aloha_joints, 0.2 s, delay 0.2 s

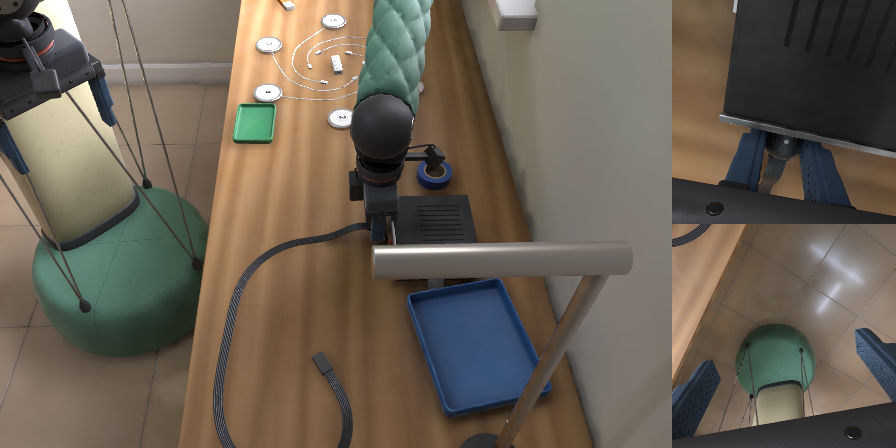R joints 81 55 -82 130 86 -94 74, 593 -194 285, 0 0 -100, 0 -100 0, 110. L joints 78 33 -101 88 79 -72 103, 834 134 34, 1 1 -100, 71 -70 0, 27. Torso joints 785. Camera 1227 -378 792, -45 47 -76, 73 69 0
[1.367, 0.580, -1.768, 1.533, 1.375, -1.256, 1.800, 0.24, 1.416, 0.958, -1.424, 2.265, 1.505, -1.641, 1.298, 1.00, 0.785]

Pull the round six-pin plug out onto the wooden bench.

[1.353, 0.518, -1.756, 1.496, 1.370, -1.268, 1.857, 0.00, 1.415, 0.953, -1.425, 2.258, 1.505, -1.641, 1.294, 1.00, 0.785]
